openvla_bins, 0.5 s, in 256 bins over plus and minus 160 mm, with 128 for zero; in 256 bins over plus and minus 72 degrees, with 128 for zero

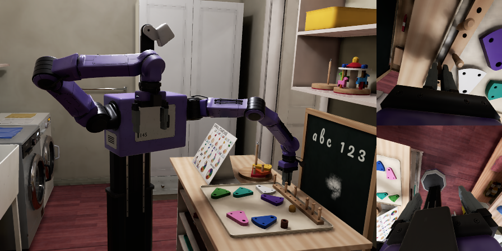R -128 6 1150, -3 98 21, -81 10 -58, 94. L 518 304 1801, -3 98 21, -90 6 -43, 14. Base. Camera 1505, 3 -98 -21

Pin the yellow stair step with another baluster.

128 128 128 128 128 128 255 144 80 177 128 108 125 0 128 128 128
